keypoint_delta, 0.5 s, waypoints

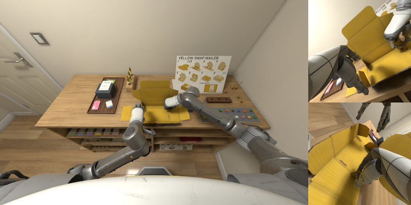R 107 640 438, -1 96 27, -100 -1 -2, 0, tips 17 34 121, 21 48 120, 7 48 68, -11 47 60. L -80 567 339, -3 90 44, 5 44 -90, 100, tips 9 8 133, 25 -105 137, 7 -110 135, -11 -111 131. Base. Head 0 52. Camera 667, 0 79 61, 100 0 0

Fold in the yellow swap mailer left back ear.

R501506500500500499500500499t501518494i503486490m500500500r500499500 L499521555506497448497534472t500500500i500495498m500500500r500501500 B500500500 E500498
